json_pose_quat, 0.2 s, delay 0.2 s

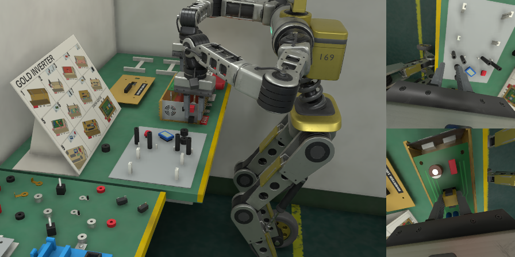R 393 -16 126, 0 0 -100, -100 6 0, 29. L 330 324 137, 0 0 -100, 99 -15 0, 29. Base. Camera 209 1457 710, 9 -87 -48, -99 -12 3
{"right": {"position": [0.393, -0.016, 0.126], "rotation": [0.001, 0.687, -0.727, -0.001], "gripper": 0.029}, "left": {"position": [0.330, 0.324, 0.137], "rotation": [0.001, 0.758, 0.652, 0.001], "gripper": 0.029}, "base": [0.000, 0.000, 0.000]}

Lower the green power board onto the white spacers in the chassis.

{"right": {"position": [0.393, -0.016, 0.121], "rotation": [0.000, 0.687, -0.727, -0.001], "gripper": 0.000}}
